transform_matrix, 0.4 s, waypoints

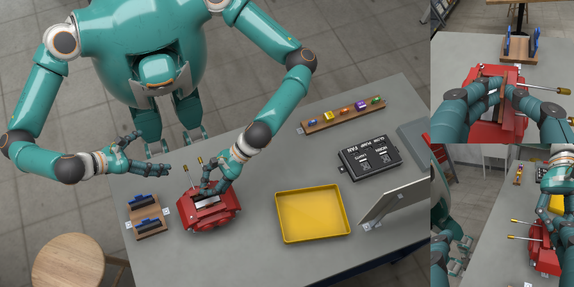R 397 -97 1081, -19 82 -53, 96 27 8, 126, tips 0 -75 146, 12 74 147, -12 74 147. L 515 15 984, 13 -73 -68, -99 -10 -8, 0, tips 0 9 144, 12 -7 146, -12 -7 146. Base. Camera 964 -56 2128, -45 11 -89, 33 94 -5
right matrix: -0.208 0.960 -0.189 0.397 0.496 0.270 0.825 -0.097 0.843 0.078 -0.532 1.081; gripper: 0.126; thumb: 0.000 -0.075 0.146; index: 0.012 0.074 0.147; middle: -0.012 0.074 0.147
left matrix: 0.012 -0.991 0.130 0.515 -0.681 -0.103 -0.725 0.015 0.732 -0.080 -0.676 0.984; gripper: 0.000; thumb: 0.000 0.009 0.144; index: 0.012 -0.007 0.146; middle: -0.012 -0.007 0.146
base: 0.000 0.000 0.000

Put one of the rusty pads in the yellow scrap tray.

right matrix: -0.208 0.960 -0.190 0.397 0.496 0.271 0.825 -0.098 0.843 0.078 -0.532 1.081
left matrix: 0.029 -0.990 0.138 0.519 -0.681 -0.121 -0.722 0.024 0.732 -0.073 -0.677 1.043; thumb: 0.000 -0.023 0.122; index: 0.012 0.018 0.131; middle: -0.012 0.020 0.131
